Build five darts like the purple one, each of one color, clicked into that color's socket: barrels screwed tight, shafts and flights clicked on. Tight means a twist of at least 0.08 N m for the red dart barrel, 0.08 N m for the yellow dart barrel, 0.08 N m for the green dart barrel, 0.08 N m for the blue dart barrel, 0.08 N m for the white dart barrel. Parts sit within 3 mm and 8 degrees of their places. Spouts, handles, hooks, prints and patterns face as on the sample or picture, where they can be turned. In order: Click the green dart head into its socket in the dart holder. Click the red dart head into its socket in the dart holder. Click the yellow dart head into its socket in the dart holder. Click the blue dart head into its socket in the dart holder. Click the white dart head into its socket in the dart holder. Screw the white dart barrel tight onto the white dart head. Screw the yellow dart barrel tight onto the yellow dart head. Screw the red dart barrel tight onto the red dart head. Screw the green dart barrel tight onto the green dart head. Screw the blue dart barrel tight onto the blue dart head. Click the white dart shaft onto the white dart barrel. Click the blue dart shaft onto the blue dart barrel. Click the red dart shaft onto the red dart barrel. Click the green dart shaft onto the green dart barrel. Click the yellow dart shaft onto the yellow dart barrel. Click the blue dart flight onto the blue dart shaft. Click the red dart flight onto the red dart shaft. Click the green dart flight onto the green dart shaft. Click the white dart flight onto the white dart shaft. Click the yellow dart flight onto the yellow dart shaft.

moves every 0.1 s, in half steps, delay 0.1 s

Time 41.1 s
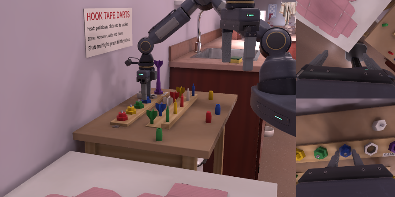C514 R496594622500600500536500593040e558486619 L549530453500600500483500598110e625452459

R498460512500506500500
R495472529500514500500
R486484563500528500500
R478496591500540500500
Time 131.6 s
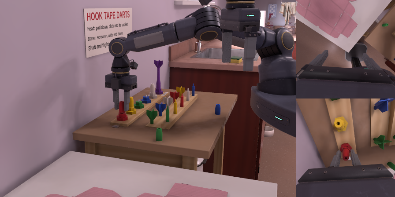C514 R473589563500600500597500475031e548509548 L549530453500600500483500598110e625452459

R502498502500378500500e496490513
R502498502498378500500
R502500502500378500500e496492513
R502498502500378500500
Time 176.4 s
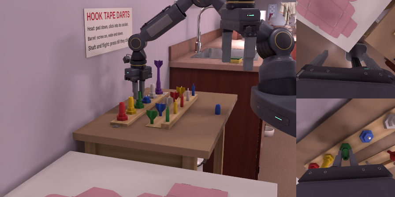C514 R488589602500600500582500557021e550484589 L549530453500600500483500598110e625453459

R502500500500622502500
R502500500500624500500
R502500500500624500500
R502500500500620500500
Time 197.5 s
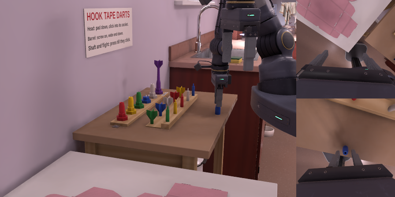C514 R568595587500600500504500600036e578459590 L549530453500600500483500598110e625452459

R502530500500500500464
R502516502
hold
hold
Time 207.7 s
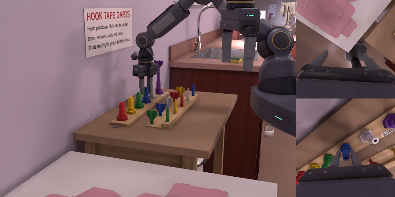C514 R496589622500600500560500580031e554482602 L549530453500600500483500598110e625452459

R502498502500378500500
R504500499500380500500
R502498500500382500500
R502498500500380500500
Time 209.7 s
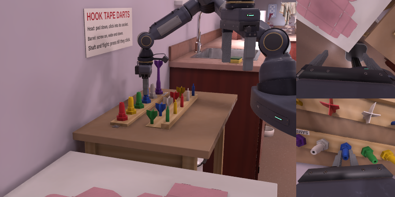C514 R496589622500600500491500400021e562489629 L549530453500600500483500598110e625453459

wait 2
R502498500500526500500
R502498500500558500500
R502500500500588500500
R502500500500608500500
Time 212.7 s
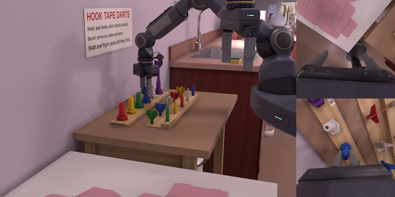C514 R496589622500600500555500417021e549486585 L549530453500600500483500598110e625452459

R502500502502622500500
R502500502500616500510
R502500502500598500500
R502500500502574500500
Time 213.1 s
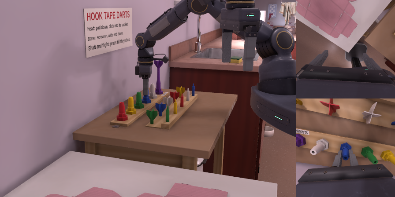C514 R496589622500600499472499404021e547490579 L549530453500600500483500598110e625452459

R502500500502540500500
R502500500500514500500
R502498500500502500500
hold
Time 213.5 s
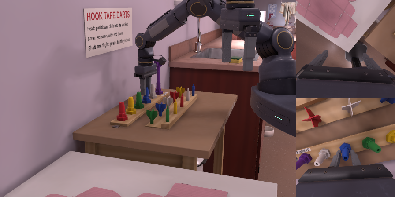C514 R496590622500600500448500414031e546491577 L549530453500600500483500598110e625452459

hold
hold
R502498500500472500500
R502498500500442500500e502496510
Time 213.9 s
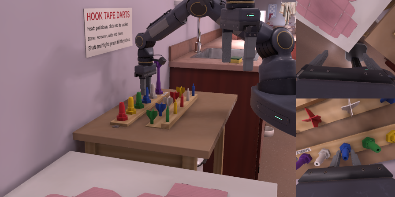C514 R496589622500600500450500413031e546491578 L549530453500600500483500598110e625452459

R502498502500412500500
R502498502500392500500
R502498502500380500500
R502498500500378500500
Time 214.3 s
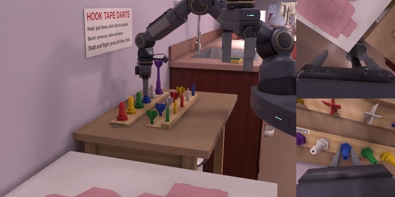C514 R496589622500600500516500401031e548487583 L549530453500600500483500599110e625452459

R502498500498378500500
R502498500498380500500
R502498500500378500500
R502498500500382500500
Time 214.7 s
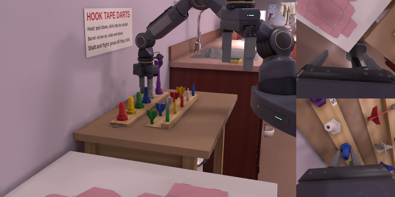C514 R496589622500600500582500442031e550485589 L549530453500600500483500598110e625452459

R502498500500380500500
R502498502500378500500
R502498500500378500500
R502498500498378500500
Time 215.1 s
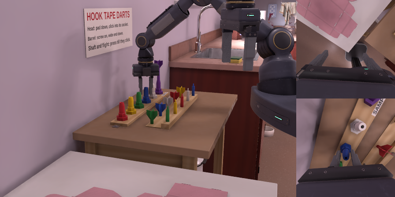C514 R496589622500600500593500537031e553482599 L549530453500600500483500598110e625452459

R502498500500380500500
R502498500500380500500
R502500500500380500500e506502527
R502500500500378500500
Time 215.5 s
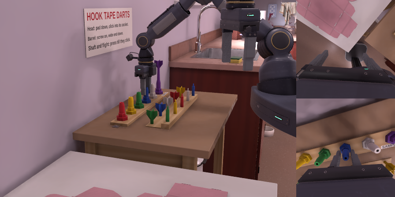C514 R496589622500600500530500595031e555482606 L549530453500600500483500598110e625452459

R502498500500380500500
R502498500500380500500
R502498500500380500500
R502498500500378500500
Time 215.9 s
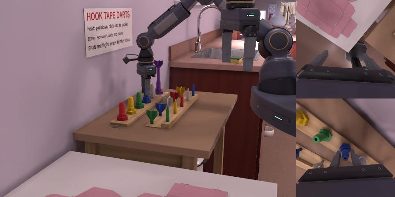C514 R496589622500600500444500583031e557483613 L549530453500600500483500598110e625452459

R502498500500380500500
R502498500500380500500
R502498500500378500500
R502498500500380500500
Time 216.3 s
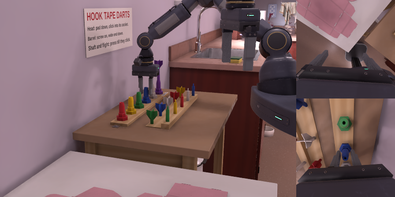C514 R496589622500600500402500520031e559484618 L549530453500600500483500598110e625452459

R502498500500380500500
R502500500498380500500
R502500500498382500500
R504498499500382500483
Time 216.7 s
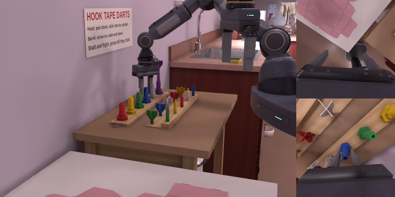C514 R496589622500600500431500428031e561487626 L549530453500600500483500598110e625452459

R502498500500402502500
R502498498500424500500
R502498500500458500500
R502498500
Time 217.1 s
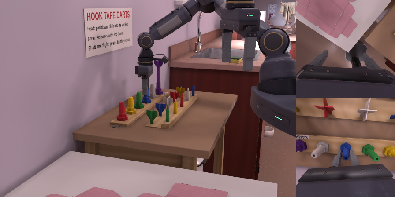C514 R496589622500600500485500401021e562489629 L549530453500600500483500598110e625452459

hold
hold
hold
hold
R502498500500528500500
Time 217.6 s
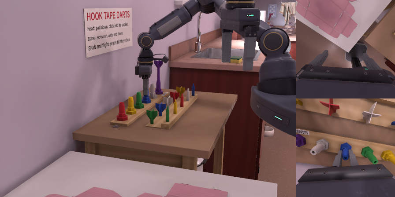C514 R496589622500600500491500400021e562489629 L549530453500600500483500598110e625452459

R502500500500558500500
R502500500500588500500
R502500500500608500500
R502500500500616500500
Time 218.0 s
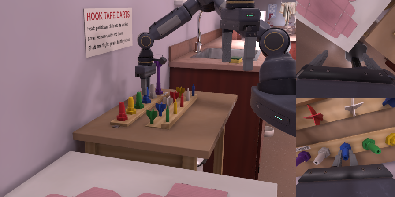C514 R496589623500600500437500423021e561487626 L549530453500600500483500598110e625452459

R502500500500622500500
R502500498502622500500
R502500498502620500500
R502500498500620502500
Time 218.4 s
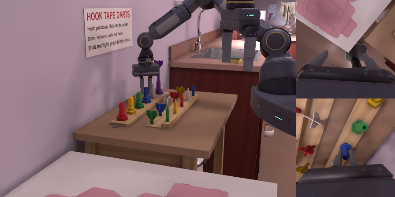C514 R496589623501600500400501490021e560485621 L549530453500600500483500599110e625452459

R502500500500620502500
R500500500500624500500
R500500500500622500500
R500500500500622500500
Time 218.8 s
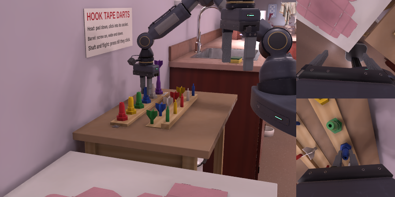C514 R496589622500600499430501571021e558483615 L549530453500600500483500598110e625452459

R500500500502620500500
R500500500502622500500e485498458
R500500500500620500500
R500500500500620500500
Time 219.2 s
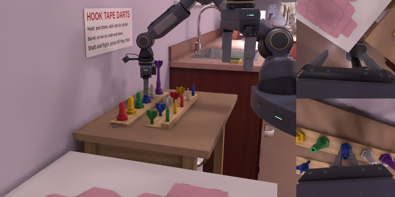C514 R496589622500600500522500598021e555482606 L549530453500600500483500598110e625452459

R500500502500620500500
R500500502502620500500
R500500502502622500500
R500500502500624500500
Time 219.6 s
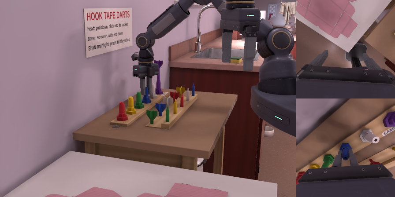C514 R496589622500600500590500544021e553482598 L549530453500600500483500598110e625452459

R500500502500620500500
R502500502500620500500
R502500502502622500500
R502500502502620500500
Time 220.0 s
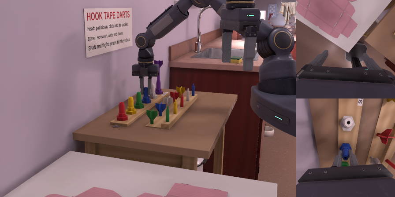C514 R496590622500600499595500469021e551484593 L549530453500600500483500598110e625452459

R502500502502622500500
R502500502500624500500e487522458
R502500502500618502500
R502500502502622500500
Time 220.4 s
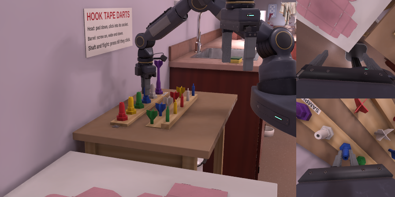C514 R496590622500600499535499406021e548487585 L549530453500600500483500598110e625452459

R502500502502616500510
R502500500502598500500
R502500500500576500500
R502500500500542500500
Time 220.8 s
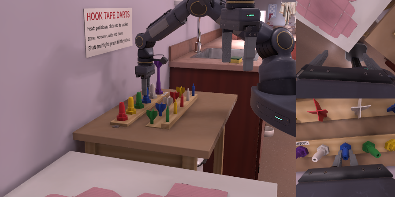C514 R496590622500600500459500409021e546491578 L549530453500600500483500599110e625452459

hold
R502500500502502500500
hold
hold
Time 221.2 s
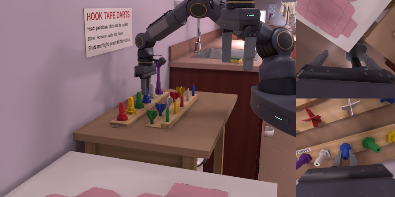C514 R496590622500600500448500414021e546492577 L549530453500600500483500599110e625452459

hold
hold
hold
R502498500500472502500
R502498500500442500500
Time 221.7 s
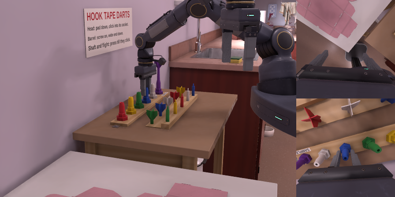C514 R496590622500600500448500414031e546492577 L549530453500600500483500598110e625452459

R502498502500414500500
R502498502500392500500
R502496502500382500500
R502496500498378500500
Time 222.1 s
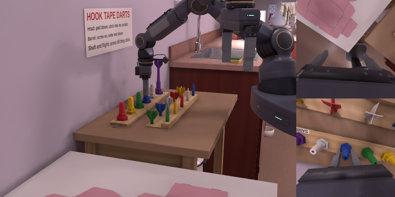C514 R496590622500600500516500401031e548487583 L549530453500600500483500598110e625452459

R502498500498378500500
R502498500500380500500
R502498500500380500500e507492529
R502498500500378500500
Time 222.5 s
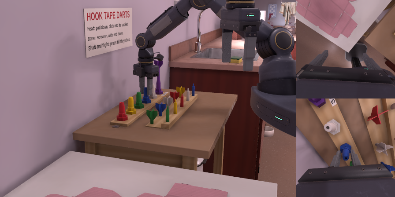C514 R496590622500600500581500441031e550485589 L549530453500600500483500598110e625452459

R502500500500376500500
R502500500500376500500
R502498500500380500500
R502498500500380500500
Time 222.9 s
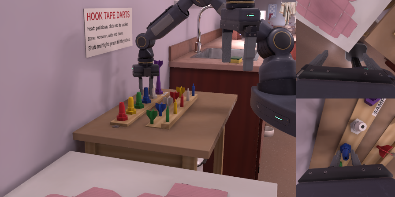C514 R496590622500600500596500526031e552483596 L549530453500600500483500598110e625452459

R502498500500378500500
R502498500500380500500
R502498500500378500500
R502498500500380500500
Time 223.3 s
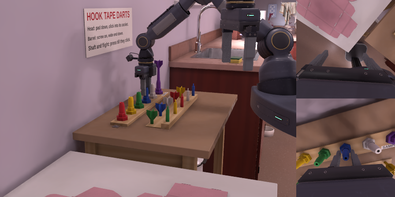C514 R496590622500600500540500592031e555482604 L549530453500600500483500598110e625452459

R502498500500378500500
R502498500500380500500
R502498500500380500500
R502498500500378500500
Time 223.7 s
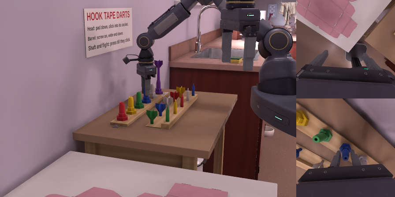C514 R496590622500600500454500589031e557482612 L549530453500600500483500598110e625452459

R502498500500380500500
R502498500500378500500
R502498500500378500500
R502498500500378500500
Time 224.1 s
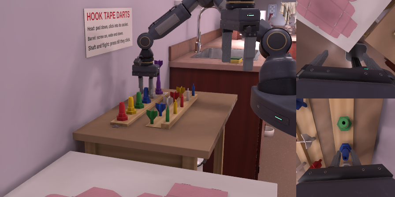C514 R496590622500600500400500508031e559485620 L549530453500600500483500598110e625452459

R502500500500380500500
R502500500500380500500
R502498500500378500500
R502498500500382500469
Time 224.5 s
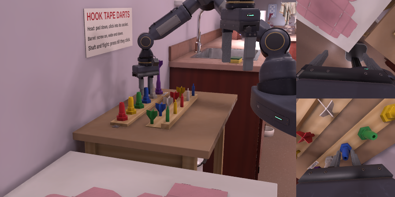C514 R496590622500600500430500428031e561487626 L549530453500600500483500598110e625452459

R502498500498400500500
R502500500498426500500
R502498500500458500500
hold
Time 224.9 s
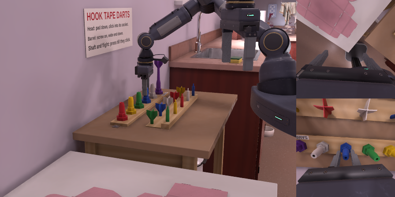C514 R496590622500600500488500401021e562489629 L549530453500600500483500598110e625452459

hold
hold
hold
hold
R504498499500528500500
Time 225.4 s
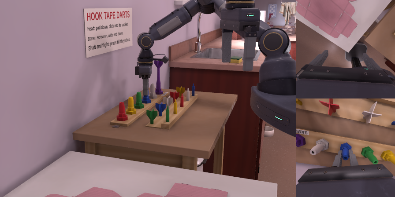C514 R496590622500600500491500400021e562489629 L549530453500600500483500598110e625452459

R504500499500558500500
R504500499500588500500
R504500499500608500500
R502500500500620500500
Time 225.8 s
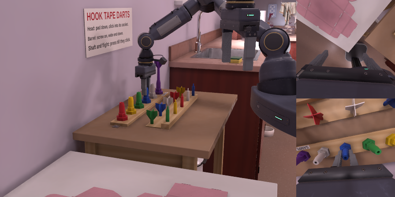C514 R496590623500600500446500416021e561488627 L549530453500600500483500598110e625452459

R502500500500622500500
R502500498502622500500
R502500498502622500500e486488462
R502500498500620500500
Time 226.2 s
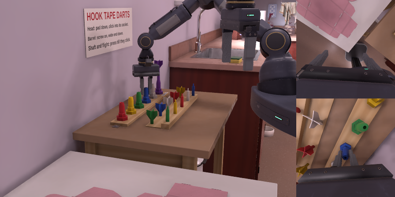C514 R496590623500600500401500489021e560485622 L549530453500600500483500599110e625452459

R502500500500622500500
R500500500500620500500
R500500500500620500500
R500500500500620500500
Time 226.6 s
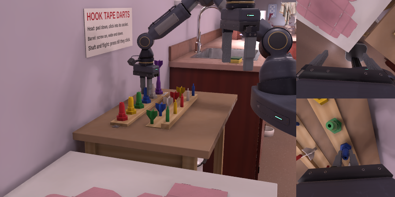C514 R496590622500600500430500571021e558483615 L549530453500600500483500598110e625452459

R500500500500622500500
R500500500500620500500
R500500500500620500500
R500500500500622500500
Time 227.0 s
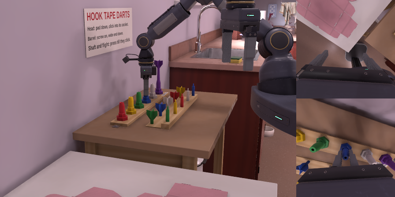C514 R496590622500600500511500599021e555482608 L549530453500600500483500598110e625452459

R500500500500622500500
R500500502502620500500
R500500502502622500500
R500500502500622502500
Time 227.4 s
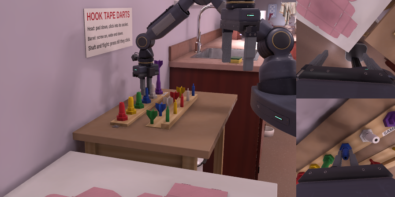C514 R496590622501600500590500544021e553483599 L549530453500600500483500598110e625452459

R500500502500620502500
R500500502500622500500e487514456
R502500502502622500500
R502500502502620500500
